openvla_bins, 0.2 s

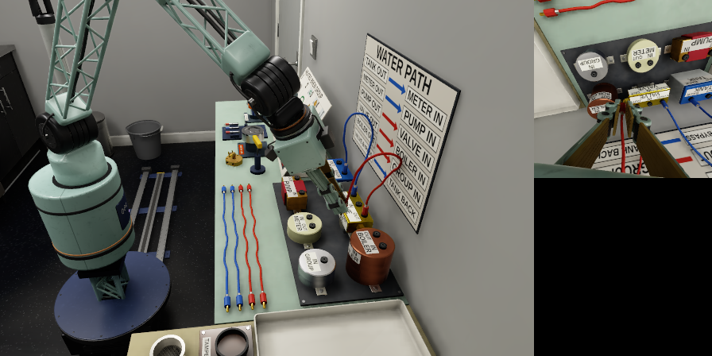R 171 58 873, 49 68 55, 16 -68 71, 13. Camera 701, 0 -84 -55

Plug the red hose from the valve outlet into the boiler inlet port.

155 136 101 114 131 115 0
